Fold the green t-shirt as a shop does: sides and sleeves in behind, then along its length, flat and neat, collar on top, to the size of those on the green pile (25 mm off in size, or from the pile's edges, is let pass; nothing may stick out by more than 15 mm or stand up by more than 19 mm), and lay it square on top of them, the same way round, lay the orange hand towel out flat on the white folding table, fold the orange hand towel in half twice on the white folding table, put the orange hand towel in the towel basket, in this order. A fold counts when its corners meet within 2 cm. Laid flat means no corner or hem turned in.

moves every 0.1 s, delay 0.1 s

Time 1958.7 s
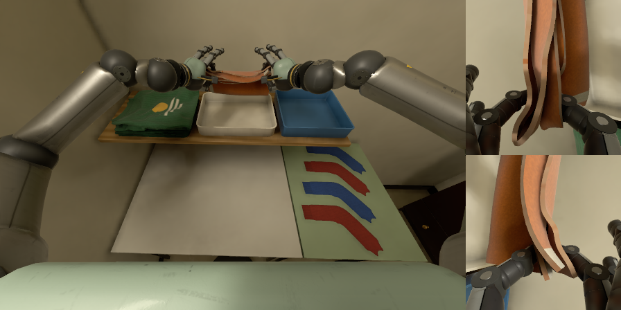C553 R528572395458538582482407533005t500490644i523577645m500513648r477578645e622554294 L481571396545538581481593467007t500512644i523423645m500487646r477422645e387570301 E500553

hold
hold
hold
hold
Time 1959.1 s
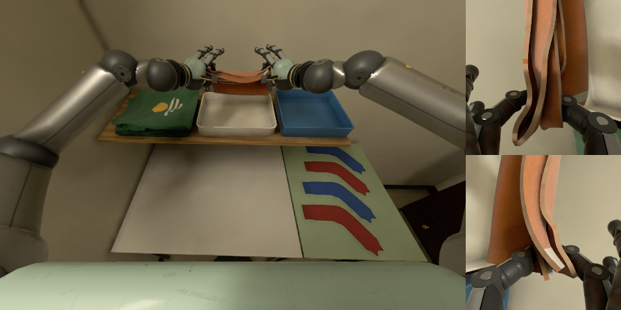C553 R528572396458538582482407533005t500490644i523577645m500513648r477578645e622554294 L481571396545538581481593467007t500512644i523423645m500487646r477422645e387570301 E500553

hold
hold
hold
R499500502498501499500 L500500502498500501500
R499501505496501498500 L500501506496499502500
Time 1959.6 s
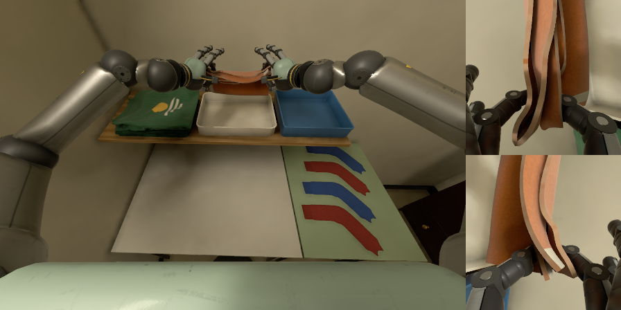C553 R528572396458537582482407533005t500490644i523577645m500513648r477578645e622554294 L481571396545538581481593467007t500512644i523423645m500487646r477422645e387570301 E500553

R499501507494501498500 L500502508495499503500
R500502507494502498500 L500502508494499503500
R499502507494502497500 L500502507494499503500
R499503506494502497500 L500503506495499503500
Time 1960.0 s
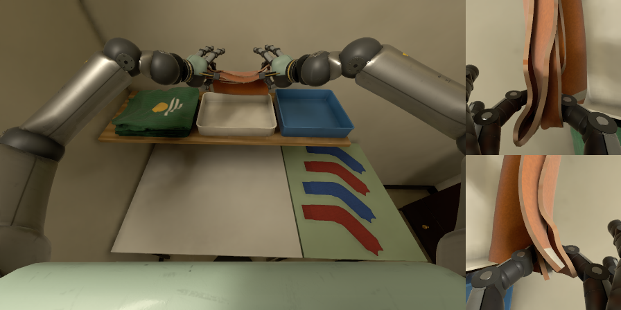C553 R528574399461546580480411541005t500490644i523577645m500513648r477578645e617551299 L481573400542546578479589459007t500512644i523423645m500487646r477422645e392566305 E500553

R499504507494502497500 L500504507495499503500
R499506507494502497500 L499505508494498504500m500545468
R500506509494502497500 L500506509493498504500
R500506510493502497500 L500507509493499504500
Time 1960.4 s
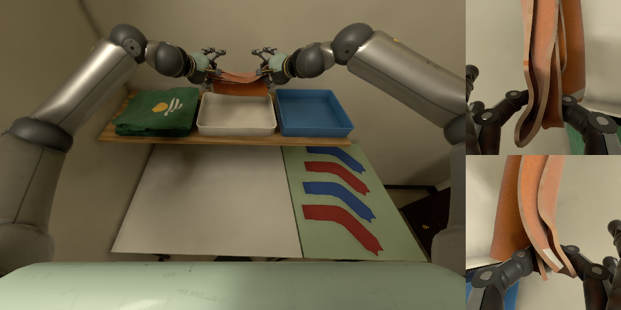C553 R528576403465555576477416550005t500490644i523577645m500512647r477578645e612548304 L481575404538555575475584451007t500512644i523423645m500487645r477422645e398562310 E500553

R499508510492502497500 L500508509493499504500
R499510510492502497500 L500509510493498504500
R499512512492502497500 L500511512492497503500
R500514513493503497500 L500514512492498503500
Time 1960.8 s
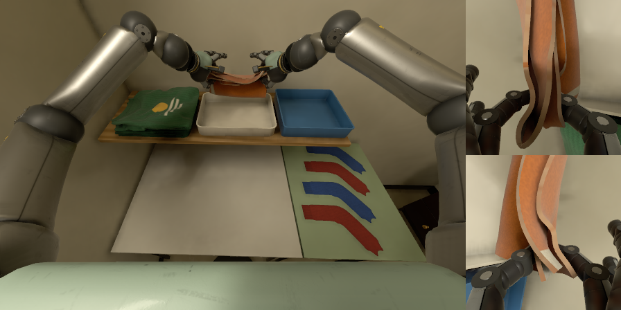C553 R528581408470565570475424559005t500489644i523577645m500512647r477578645e603546309 L481580409533564569472577442007t500513644i523423645m500488645r477422645e406558314 E500553

R500516512492503496500m500452463 L500516511492498504500
R500516509492503496500 L500517509493498504500
R499517503493503497500 L499517504493497504500
R500517497494502498500e485499508 L499517498494497503500
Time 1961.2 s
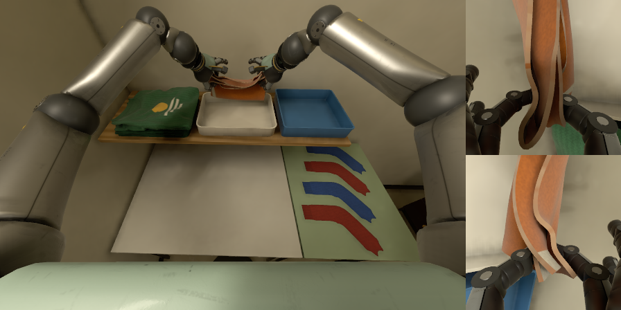C553 R528587413475573564474431568005t500489644i523577645m500512647r477578645e596545313 L481587414528572563471569434007t500513645i523423645m500488645r477422645e413556317 E500553

R500517491495502498500e491501504 L499516491495497503500
R500516486496503498500e495503502 L499517485495498502500m500543470
R500517484496503498500 L499517484496498502500
R500515485496502499500 L499516485496498502500t500468480
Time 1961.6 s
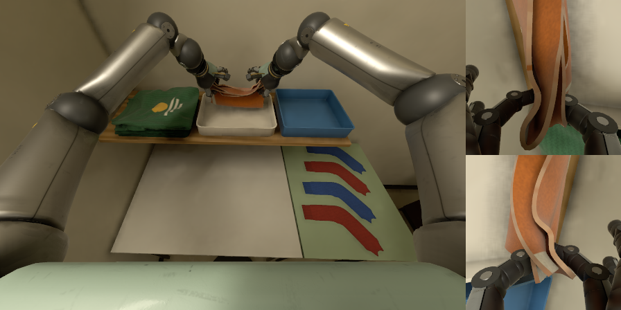C553 R527595410479578559474438574005t500489645i523577645m500512647r477578645e593545314 L481595411523578557471562427007t500513645i523423645m500489644r477422645e416557318 E500553

R500515486496501499500 L499515486
R500515487496501499500 L499514486497499501500e498503499
R500514486496501499500 L499513486496499501500e499497500
R500513486497501499500 L499511487497499501500e498493500
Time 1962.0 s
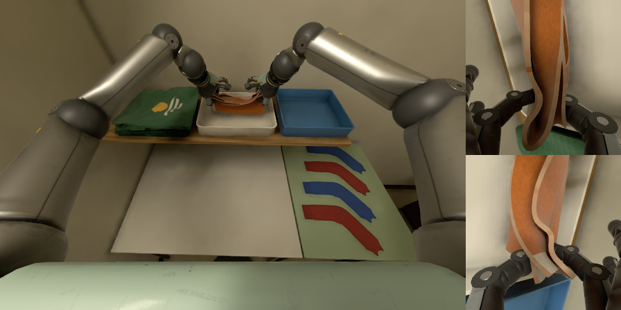C553 R527603404482582554474443578005t500489645i523577645m500511647r477578645e594548314 L481603405520582554471557424007t500513645i523423645m500489644r477422645e414559317 E500553

R500513487498501499500m500453464 L499512487497499501500e498495500
R500512488498501499500 L499512488498499501500e499496500
R500512489498502499500 L498512489498499501500e500499500
R500511489498502499500 L499511489498499501500e501503500
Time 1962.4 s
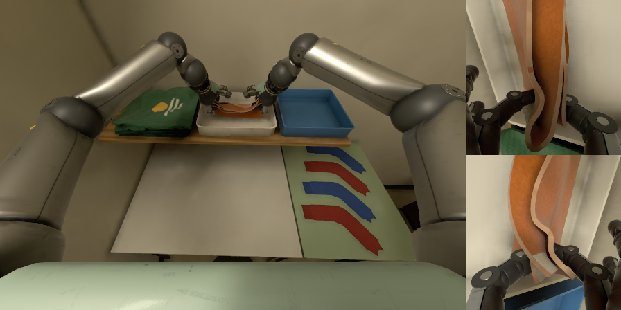C553 R527609399484584552474446580005t500489645i523577645m500511646r477578645e595551314 L481609400519584551471554421007t500513645i523423645m500489644r477422645e412558317 E500553

R500512489498501500500 L499512489498499501500e501504500
R501511491498501500500 L499510490498499500500e500500500
R501506494 L499506493
hold
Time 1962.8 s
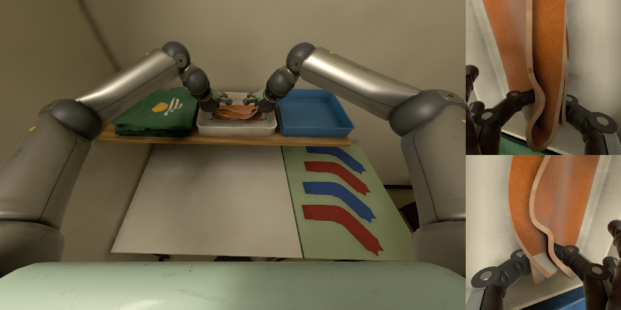C553 R527614395485585550475448582005t500489645i523577645m500511646r477578645e595553314 L481614396517585549471552420007t500514645i523423645m500489644r477422645e411559316 E500553

hold
hold
R501500498 L499499499
R501501498 L499501499
R501503498 L499503498
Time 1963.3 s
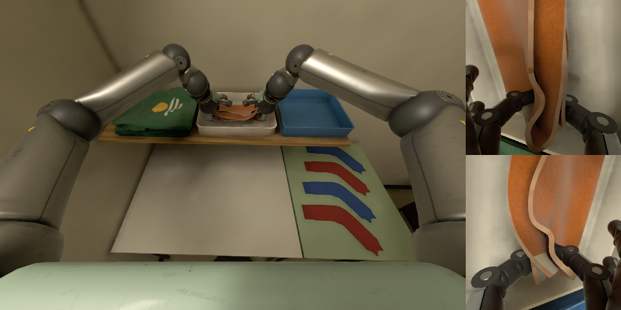C553 R527615395485586550475448582005t500489645i523577645m500511646r477578645e595553314 L481614396518585549471552419007t500514645i523423645m500489644r477422645e411559316 E500553

R500504498 L499504497
R500504497 L498503497
R500503497 L498503498
R501502498 L499502498
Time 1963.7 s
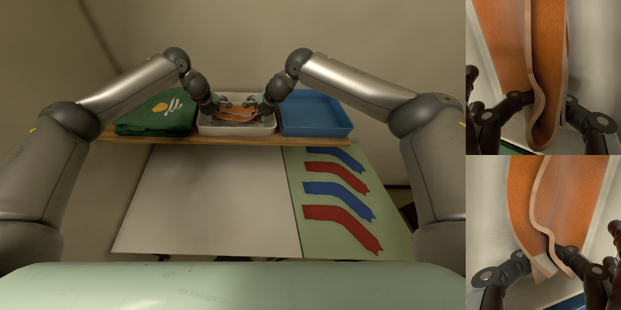C553 R527617395485586550475448582005t500489645i523577645m500511646r477578645e596554313 L481616396518585549471552420007t500514645i523423645m500489644r477422645e410561316 E500553

hold
L499500499
hold
hold
hold
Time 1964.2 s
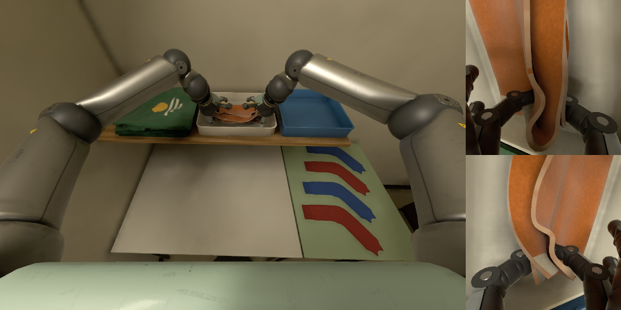C553 R527617394485586550475448582005t500489645i523577645m500511646r477578645e596554313 L481617396518585549471552420007t500513645i523423645m500489644r477422645e410561316 E500553

R500499500t500528482i500503499m500457469r500502499 L499498500t500471483i500497499m500539475r500497499
R500498501t500512493i500512494m500477487r500511495 Lt500487492i500489494m500520490r500488493
R500497501t500492499i500517490m500504498r500517490 L500498501t500507499i500482490m500495501r500486492
R500497501t500485500i500518489m500515500r500518489 L500498501t500513500i500484490m500485503r500481487
R499497502t500483500i500516489m500517500r500513491 L500497501t500513500i500487491m500483503r500487491
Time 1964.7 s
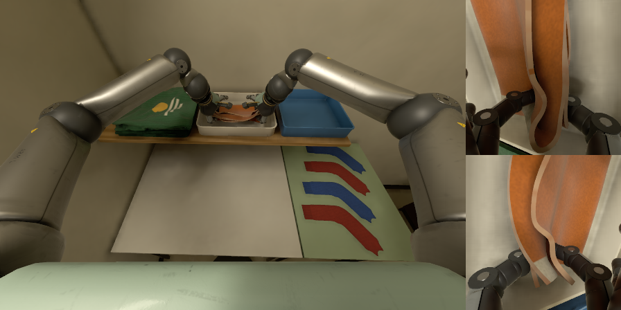C553 R527617395485586549476448582011t500485644i523589639m500513646r477590639e595554314 L481616396517585549472552419014t500518645i523410639m500487645r477411640e411561316 E500553

Rt500484501m500516501r500510492 L501497501t500512500i500490492m500485502r500489492
R500497500t500493500m500506500 L500497501t500506500m500493500r500494495
R502497500t500499500m500500501 L498497501t500501500m500499500
R504497501t500502500m500497500 L496497500t500498500m500502500r500499499
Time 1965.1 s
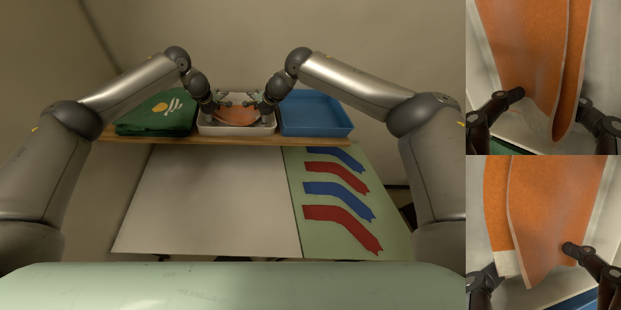C553 R527616396485586549476448582041t500470645i523602630m500529646r477601630e595554314 L481616397517586549472552419041t500530645i523399630m500471647r477398630e412560316 E500553

R505497500 L494497500m500503500r500496497
R507498498 L492498499r500496496
R509499497 L490498498r500498498
R511499497 L489499496
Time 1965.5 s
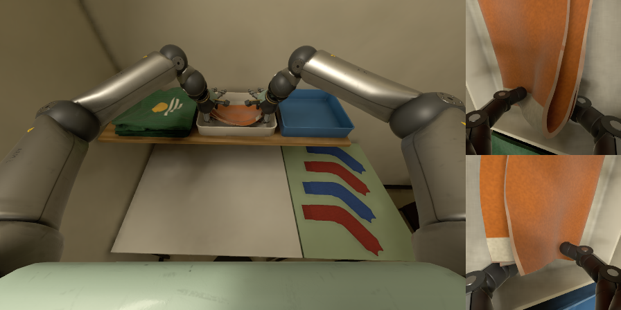C553 R530616396485586549476448582037t500472645i523602629m500526646r477602629e596554313 L478615398517586549472552419037t500528645i523398629m500474647r477398629e410560316 E500553

R511499497 L489499496
R510498496 L490498497
R509497496 L491497498
R508494497 L492494498
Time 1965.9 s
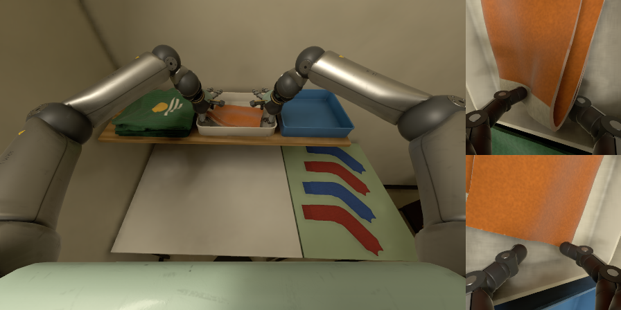C553 R535615396485586550476448582036t500472645i523602629m500526646r477602629e601554311 L473614397517585549472552419036t500528645i523398629m500474647r477397629e406560314 E500553

R506490498 L493491497
R504486498 L496486498e499486501
R502482498 L497481498e501478502
R501477498e497494502 L498476498e502475502
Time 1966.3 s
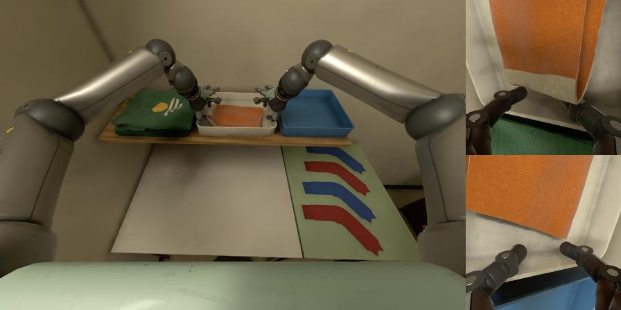C553 R537611395485586549476448582036t500472645i523602629m500526646r477602629e602552310 L472610397517585549472552419036t500528645i523398629m500474647r477397629e404557313 E500553

R501473498e495484502 L499473498e502474503
R500473498e495475502 L500472499e506474503
R499473499e495475501 L500474499e505475501
R499479498e495482501 L499479498e505479501
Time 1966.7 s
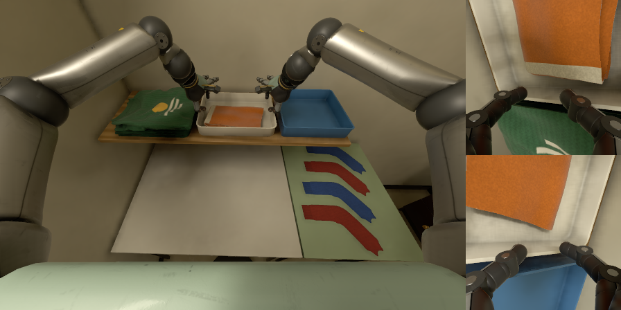C553 R537599395485586550476448582036t500472645i523602629m500526646r477602629e601543310 L471598397517586549471552419036t500528645i523398629m500474647r477397629e404543313 E500553

R500483499e495486501 L500483499500499500500e505485501
R500491499e496493501 L500491499e504493501
hold
hold
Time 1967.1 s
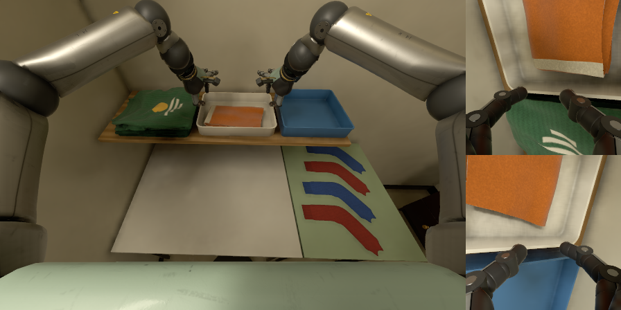C553 R537595395485586549476448582036t500472645i523602629m500526646r477602629e601539310 L471594397517586549472552419036t500528645i523398629m500474647r477397629e405539313 E500553

hold
R500496493501500500500 L499497493501500500500
R501494487e506494495 L498494487502500500500e491495495
R501492483502500500500e509489493 L498492483503500499500e489491493
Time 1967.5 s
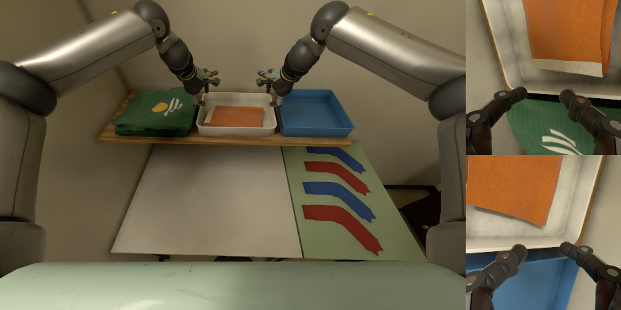C553 R537594393485585550476448582036t500472645i523602629m500526646r477602629e603538308 L471593395517585550472553420036t500528645i523398629m500474647r477397629e402538311 E500553

R500491482502500501500e509492493 L499492482e489493493
R501491482502500501500e509496493 L498492482502501499500e488496493
R501492482502500500500e509494492 L498492482503501499500e487494492
R502492482502500500500e509490491 L498492482503500499500e488491491
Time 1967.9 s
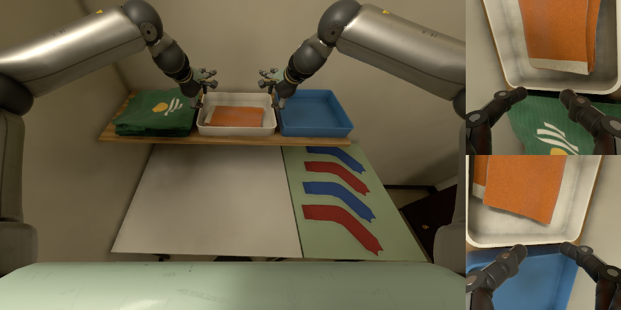C553 R538590386484583553476445580036t500472645i523602629m500526646r477602629e608534305 L470590388519582553472557422036t500528645i523398629m500474647r477397629e396535308 E500553

R501492481502499501500e509492491 L498492481503500499500e489492492
R501491482 L498491481502500499500
R501492483502500501500 L498492483502500499500
R501493485 L499493485502500499500
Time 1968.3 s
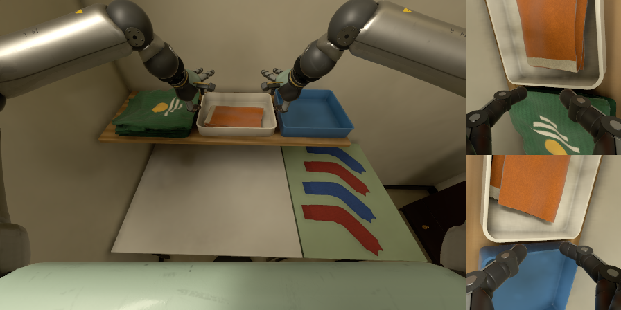C553 R538587379483581555476442578036t500472645i523602629m500526646r477602629e612532301 L469587381520580557473560425036t500528645i523398629m500474647r477397629e391533305 E500553

R500494486501500500500 L498494487502500499500
R500496491 L499496492
hold
hold
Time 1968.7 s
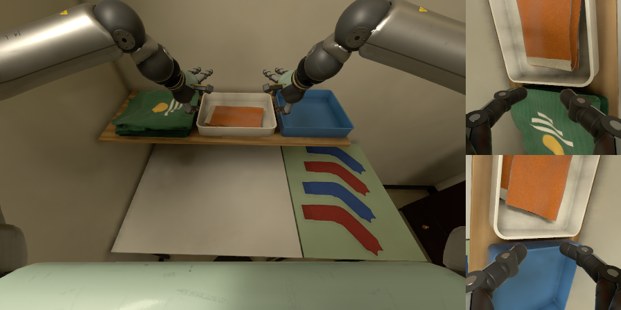C553 R539586376483581556477441577036t500472645i523602629m500526646r477602629e614532300 L469585377520579558474562426036t500528645i523398629m500474647r477397629e389533303 E500553

hold
hold
R500498496502500501500t500498500m500502500 L499498496501500500500t500501500m500499500
R500497494503499501500t500495500m500506500 L499497494503501499500t500505500m500495500
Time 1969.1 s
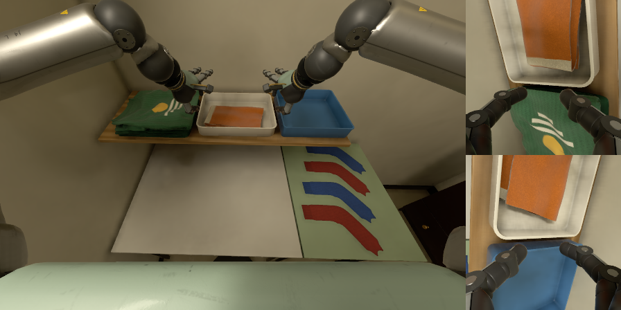C553 R539586376483581556477441577036t500472645i523602629m500526646r477602629e614532299 L469585377520579558474561426036t500528645i523398629m500474647r477397629e389533303 E500553

R501497493503499501500t500491500m500509500 L498496493503501499500t500508500m500492500
R502497494504500501500t500489500m500511500 L498497493503500499500t500511500m500489500
R502497494504500501500t500487500m500512500 L498497494503500499500t500512500m500488500
R501497493504499501500t500487500m500512500 L499497494504501498500t500513500m500488500
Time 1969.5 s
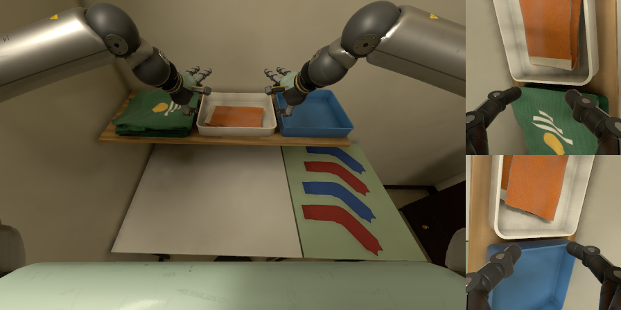C553 R539585373481577561477436573057t500462645i523602629m500537647r477602629e618533297 L468584375522576562474565429056t500537645i523398629m500464647r477397629e386534301 E500553

R501497493504499502500t500487500m500512500 L498497493504501498500t500513500m500488500
R501497492505499502500t500487500m500512500 L497497492504501499500t500513500m500488500
R502496492505500501500 L498496492504501499500t500511500m500490500
R502496492504500501500 L498497492504500498500
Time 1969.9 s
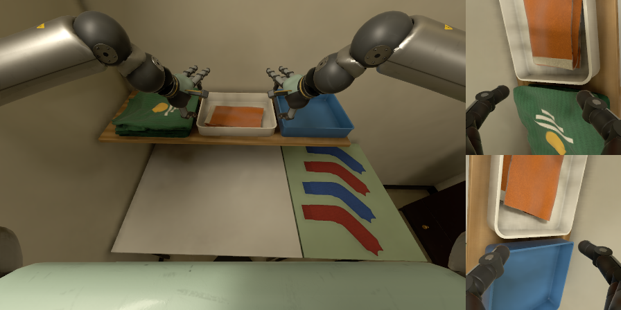C553 R540584371479572566478431569084t500449645i523602629m500551647r477602629e621535293 L468583372525571566475570434083t500551645i523398629m500450647r477397629e382535297 E500553

R502497493504499502500 L498497493503500498500
R501498493504499502500 L498497493503501499500
R501497494504499501500 L499497494503501499500
R501497494504500501500 L499497494503500499500
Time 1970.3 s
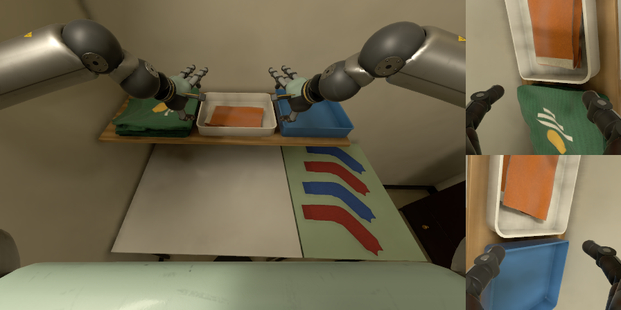C553 R540583369477568569479427565088t500446645i523602629m500552647r477602629e624536291 L467582370527568569475574437089t500554645i523398629m500447647r477397629e379536295 E500553

R501497494504500501500 L498497494503500499500
R501498494503499501500 L498497494503501499500
L499498496
R500499498
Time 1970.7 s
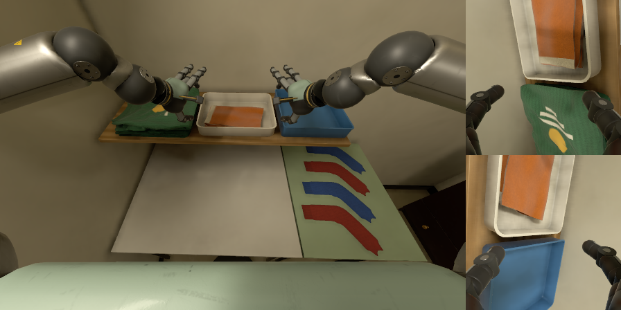C553 R541582367475564572479423561089t500446645i523602629m500552647r477602629e627538288 L466581369528564571476577440090t500555645i523398629m500447647r477397629e377538293 E500553

hold
hold
hold
hold
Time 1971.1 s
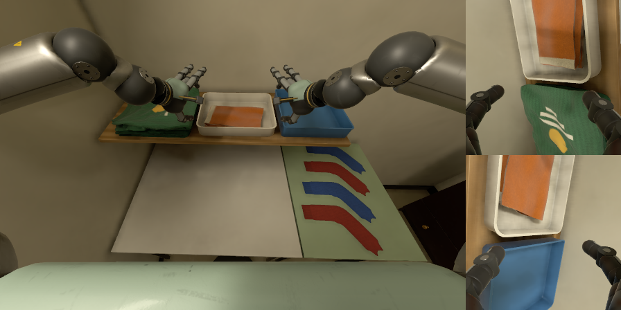C553 R541582367475564572479424561089t500446645i523602629m500552647r477602629e627538288 L466581369528565571476576440090t500555645i523398629m500447647r477397629e377538293 E500553

B496500500
B486500500
B472500500
R500496493501500500500 B458500500
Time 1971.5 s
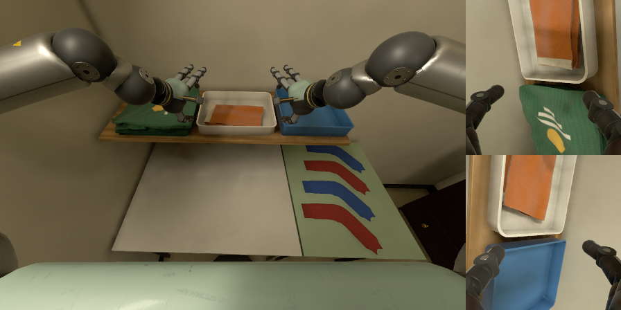C553 R541583366475565572479424562089t500446645i523602629m500552647r477602629e627538286 L466582368528565571476576440090t500555645i523398629m500447647r477397629e377537292 E500553

B448500500
B441500501
B440500501
B444500500
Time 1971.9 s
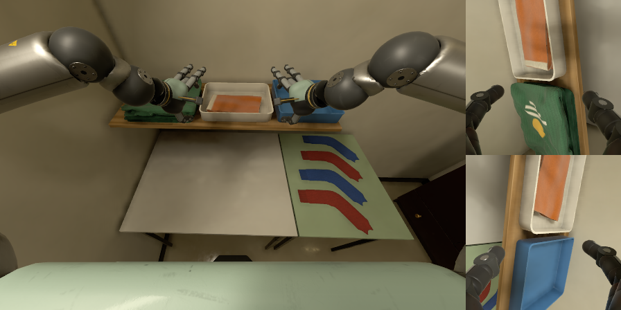C553 R541581366475564573479423560089t500446645i523602629m500552647r477602629e627538291 L466580368528564571476577440090t500555645i523398629m500447647r477397629e376537296 E500553

B451500500
B463500500
B476500500
B489500500
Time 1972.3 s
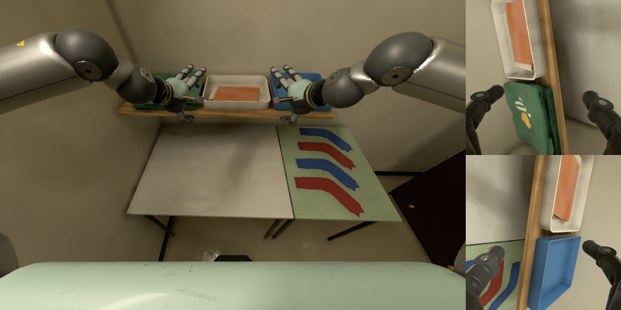C552 R541582368475564573479423561089t500446645i523602629m500552647r477602629e627538290 L466581370528564571476577440090t500555645i523398629m500447647r477397629e377538295 E500553

hold
hold
hold
hold
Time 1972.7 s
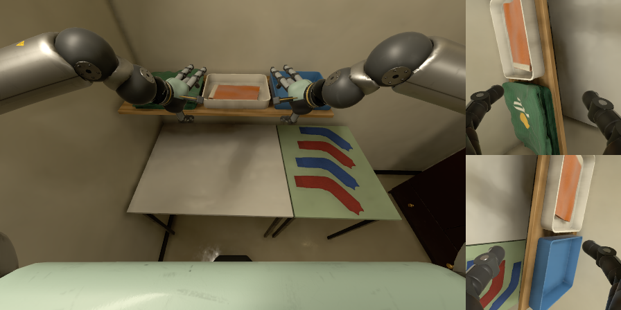C553 R541582367475565572479424561089t500446645i523602629m500552647r477602629e627538287 L466582369528565571476576440090t500555645i523398629m500447647r477397629e377538292 E500553

hold
hold
hold
hold
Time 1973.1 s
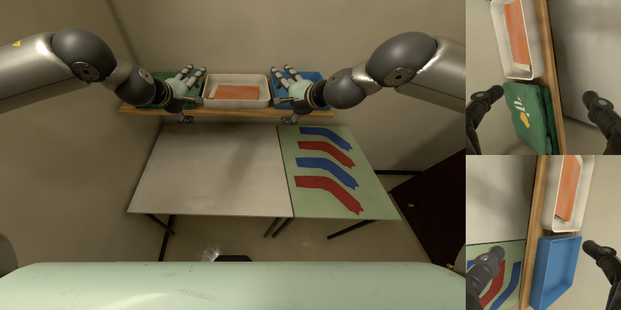C553 R541581367475564573479423561089t500446645i523602629m500552647r477602629e627538288 L466581368528564571476577440090t500555645i523398629m500447647r477397629e376538293 E500553

hold
hold
hold
R500498497
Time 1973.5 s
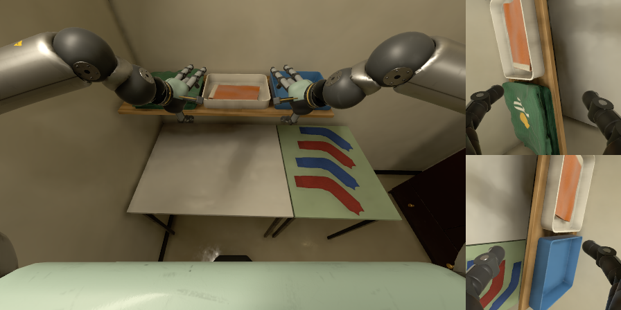C553 R541582367475564572479423561089t500446645i523602629m500552647r477602629e627538287 L466581368528565571476576440090t500555645i523398629m500447647r477397629e377538293 E500553

hold
hold
R500499499 L500499499
hold
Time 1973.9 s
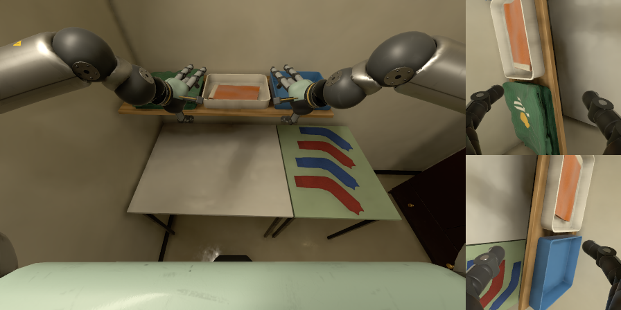C553 R541582367475564573479423561089t500446645i523602629m500552647r477602629e627538288 L466581369528564571476576440090t500555645i523398629m500447647r477397629e377538293 E500553

hold
hold
hold
hold
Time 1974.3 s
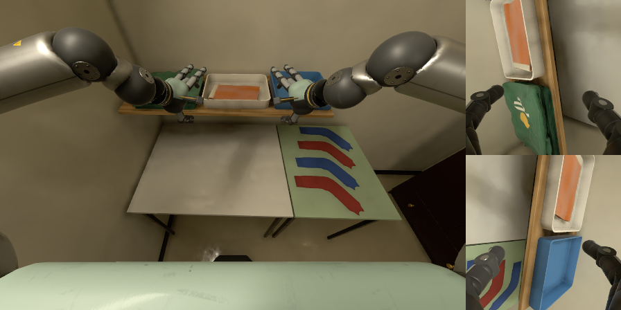C553 R541582367475564573479423561089t500446645i523602629m500552647r477602629e627538287 L466581368528565571476576440090t500555645i523398629m500447647r477397629e377538293 E500553

hold
